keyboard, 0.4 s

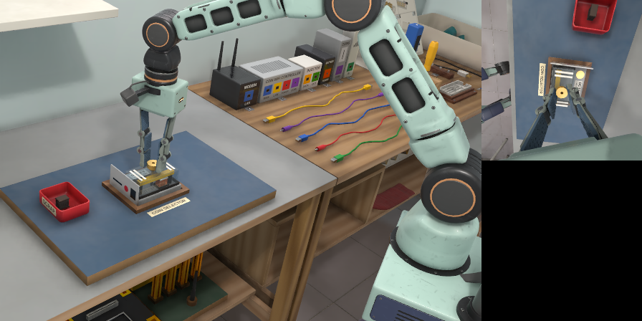R -83 649 1066, 0 100 0, -92 0 38, 25. Camera 757, 8 50 86, 99 -15 0

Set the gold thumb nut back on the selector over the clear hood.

> f1 e46 x25
